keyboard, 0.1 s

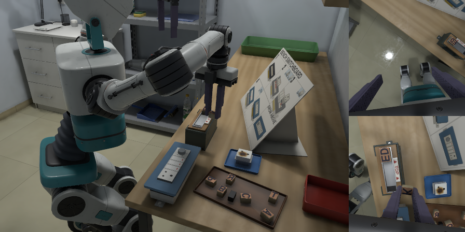R 134 456 838, 0 100 -1, 80 -1 -60, 27. L -27 256 1165, 0 100 0, 38 0 -93, 128. Base. Camera 595, 0 49 87, 100 -1 0

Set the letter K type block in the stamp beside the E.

R> a5 f1 w20 q4 x8
